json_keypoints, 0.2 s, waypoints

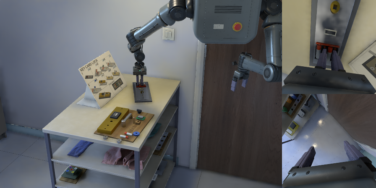R 235 -176 107, 9 7 -99, 63 -78 1, 94. L 419 488 37, -1 -1 -100, -14 99 0, 19. Base. Camera -1853 307 1040, 90 7 -43, 7 -100 -1
{"right": {"points": [224.0, -183.5, 225.9, 199.3, -131.4, 106.3, 271.2, -219.9, 107.2]}, "left": {"points": [419.4, 488.8, 156.7, 415.9, 507.7, 36.7, 421.4, 468.7, 36.8]}, "base": [0.0, 0.0, 0.000]}

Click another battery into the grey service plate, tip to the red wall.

{"right": {"points": [223.8, -183.3, 225.8, 199.2, -131.2, 106.1, 271.0, -219.6, 107.1]}, "left": {"points": [419.5, 488.7, 162.7, 415.9, 507.7, 42.7, 421.4, 468.6, 42.8]}, "base": [0.0, -0.1, 0.000]}
